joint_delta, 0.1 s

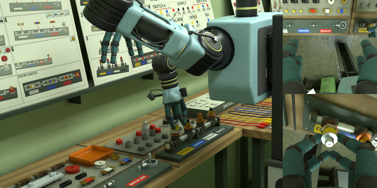R joints 67 29 -84 111 80 -98 153, 340 -62 107, -19 -7 -98, 32 -95 0, 23, tips 18 -20 131, 19 19 131, -19 6 127, -19 -7 127. L joints 142 56 -110 118 -54 98 -30, 359 203 388, 0 0 -100, 0 -100 0, 112, tips 19 66 131, 19 -66 131, -19 -66 131, -19 66 131. Torso joints 735. Base. Camera -544 1279 597, 60 -77 -23, -79 -60 -5

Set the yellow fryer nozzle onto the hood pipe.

R500501500500499501500485t500510497i500486495m500497498r500503498 L500499500500500500500500 B500500500
